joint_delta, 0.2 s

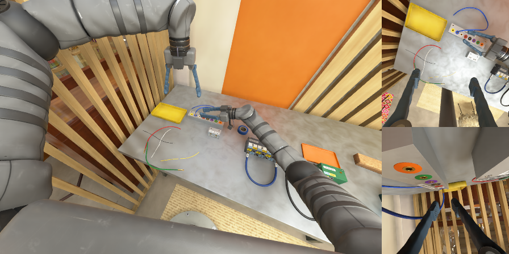R joints 46 20 -47 67 -92 55 -82, 682 17 884, 30 89 -35, -95 32 -1, 31. L joints 115 28 -102 90 -104 110 -156, 544 113 1115, 0 0 -100, 0 -100 0, 124. Camera 97 11 1423, 64 10 -76, 15 -99 0

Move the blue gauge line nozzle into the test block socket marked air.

R499475502470502482496500
